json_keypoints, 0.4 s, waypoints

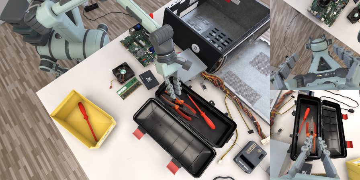R 722 -504 161, 33 -46 -82, -75 -66 7, 17. L 372 23 327, 0 0 -100, 0 -100 0, 116. Camera 610 -748 764, -8 37 -92, 99 9 -5
{"right": {"points": [682.4, -448.1, 259.4, 735.9, -491.3, 159.3, 707.9, -516.1, 162.1]}, "left": {"points": [372.2, 23.0, 446.6, 372.3, -45.1, 326.7, 372.3, 90.8, 326.5]}}

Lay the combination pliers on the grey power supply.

{"right": {"points": [731.1, -440.1, 230.1, 788.9, -487.5, 134.4, 761.6, -513.0, 137.9]}, "left": {"points": [372.3, 23.0, 446.6, 372.3, -45.2, 326.7, 372.3, 90.8, 326.5]}}
